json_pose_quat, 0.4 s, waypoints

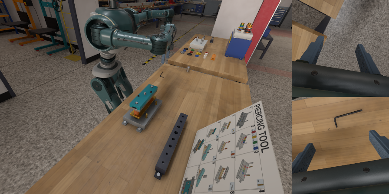R 381 81 147, 0 -1 -100, 17 99 -1, 109. L 338 347 205, 0 1 -100, -100 -1 0, 65. Base. Camera 460 -938 549, -16 78 -61, 97 24 6
{"right": {"position": [0.381, 0.081, 0.147], "rotation": [0.000, -0.083, -0.997, 0.003], "gripper": 0.109}, "left": {"position": [0.338, 0.347, 0.205], "rotation": [0.001, -0.711, 0.703, 0.003], "gripper": 0.065}, "base": [0.000, 0.000, 0.000]}

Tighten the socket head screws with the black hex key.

{"right": {"position": [0.382, 0.080, 0.147], "rotation": [0.000, -0.084, -0.996, 0.001]}, "left": {"position": [0.338, 0.346, 0.206], "rotation": [0.001, -0.711, 0.703, 0.004]}, "base": [-0.003, 0.017, 0.025]}
